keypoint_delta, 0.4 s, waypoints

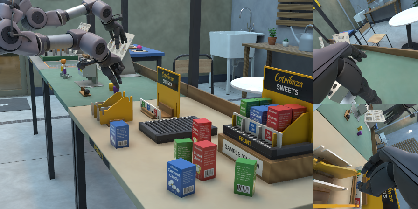R -154 310 1534, 44 88 17, -6 -15 99, 22, tips 15 28 125, 22 66 126, 5 65 125, -11 40 67, -27 38 60. L -182 208 2042, 19 97 13, -21 17 -96, 96, tips 15 12 123, 26 -105 124, 5 -106 125, -16 -106 122, -40 -102 103. Base. Camera 460, 0 25 97, 100 -1 0

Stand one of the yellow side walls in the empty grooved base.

R439532506532480519510492506t500500500i500500500m500500500r500500500l500499499 L500500500500500500500500500 B500500500
